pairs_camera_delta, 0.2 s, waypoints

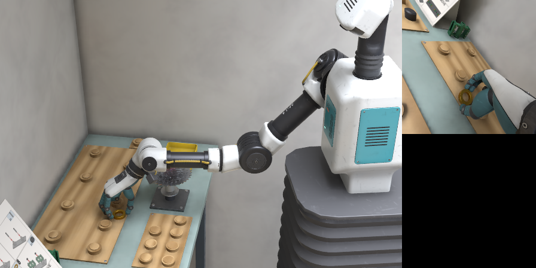R -255 241 1898, -4 86 51, -95 12 -29, 38, tips 15 18 124, 24 70 126, 6 72 125, -10 40 66, -21 39 59. Base. Camera 1208, 0 -85 -52

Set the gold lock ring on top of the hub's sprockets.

position x=+0 y=+0 z=+0 rotation rx=+0.0 ry=-0.2 rz=+0.3 grip=-4 thumb thumb_x=+0 thumb_y=+0 thumb_z=-1 index index_x=+0 index_y=-6 index_z=+0 middle middle_x=+0 middle_y=-5 middle_z=+0 ring ring_x=+0 ring_y=+0 ring_z=+0 little little_x=+0 little_y=+0 little_z=+1 | base forward=+0 left=+0 turn_left=+0.0
